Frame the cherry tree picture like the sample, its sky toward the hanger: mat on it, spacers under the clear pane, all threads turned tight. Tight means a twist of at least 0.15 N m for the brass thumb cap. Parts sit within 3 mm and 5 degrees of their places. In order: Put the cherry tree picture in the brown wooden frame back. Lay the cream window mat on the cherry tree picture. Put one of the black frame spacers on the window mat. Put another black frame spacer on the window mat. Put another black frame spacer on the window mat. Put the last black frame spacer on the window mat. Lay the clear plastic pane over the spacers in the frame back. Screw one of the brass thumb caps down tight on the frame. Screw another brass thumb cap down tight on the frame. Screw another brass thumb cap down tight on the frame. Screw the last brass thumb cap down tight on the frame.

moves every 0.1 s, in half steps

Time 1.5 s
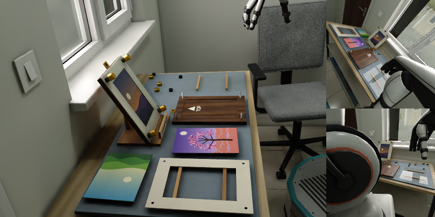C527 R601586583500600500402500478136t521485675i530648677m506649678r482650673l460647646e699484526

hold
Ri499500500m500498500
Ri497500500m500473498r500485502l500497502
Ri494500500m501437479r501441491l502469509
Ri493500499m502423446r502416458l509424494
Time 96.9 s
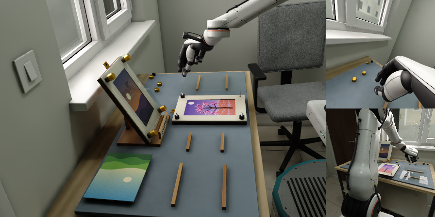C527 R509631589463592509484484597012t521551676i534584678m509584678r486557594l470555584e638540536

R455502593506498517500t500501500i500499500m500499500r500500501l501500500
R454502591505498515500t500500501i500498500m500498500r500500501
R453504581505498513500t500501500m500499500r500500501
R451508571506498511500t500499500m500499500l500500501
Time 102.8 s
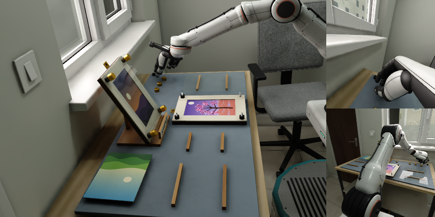C527 R480642622456586525512478597009t521552677i534582678m509581678r486557594l470555585e604563548

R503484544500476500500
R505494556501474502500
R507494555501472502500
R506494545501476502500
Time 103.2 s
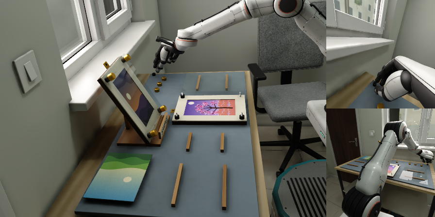C527 R480640632453587516493478597009t521552677i534582678m509581678r486557594l470555585e609560554

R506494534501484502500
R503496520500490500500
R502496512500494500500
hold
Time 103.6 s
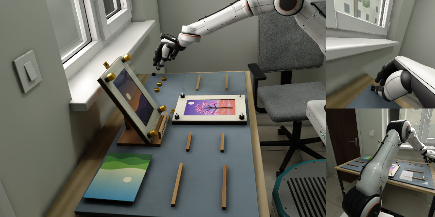C527 R481640637451587512484478596009t521552677i534582678m509581678r486557594l470555585e611560557

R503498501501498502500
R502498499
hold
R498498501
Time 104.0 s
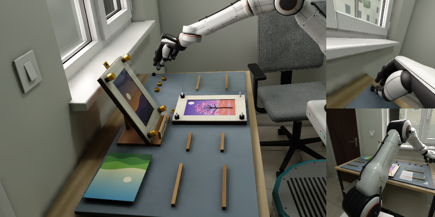C527 R481640637451586512483477596009t521552677i534582678m509581678r486557594l470555585e611560557

R484502502500502500500
R467508503
R456512503500502500500
R457510505
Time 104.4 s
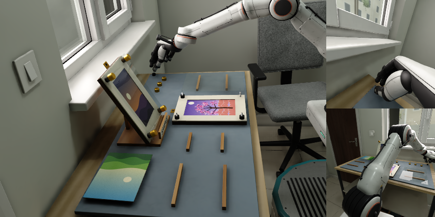C527 R475642638451586512484478596009t521552677i534582678m509581678r486557594l470555585e606565559

R462512505
R472514506
R484514502501502502500
R494514500
